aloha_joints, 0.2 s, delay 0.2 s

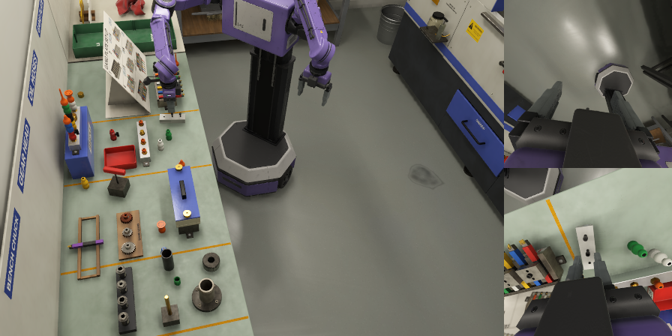R joints 98 18 69 66 -48 -91 -57, 603 -99 77, 0 0 -100, 78 62 0, 24. L joints 161 -14 -42 116 46 -72 -32, 380 431 246, 0 0 -100, 0 -100 0, 94. Torso joints 773. Base. Camera 1646 858 1351, -57 -30 -76, -52 85 6
[2.815, -0.238, -0.740, 2.027, 0.799, -1.255, -0.564, 1.00, 1.713, 0.316, 1.196, 1.158, -0.833, -1.584, -0.993, 0.25, 0.773, 0.000, 0.000, 0.000]

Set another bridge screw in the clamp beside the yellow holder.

[2.813, -0.237, -0.740, 2.030, 0.799, -1.250, -0.567, 1.00, 1.649, 0.312, 1.210, 1.142, -0.900, -1.546, -1.019, 0.25, 0.774, 0.000, 0.000, 0.000]
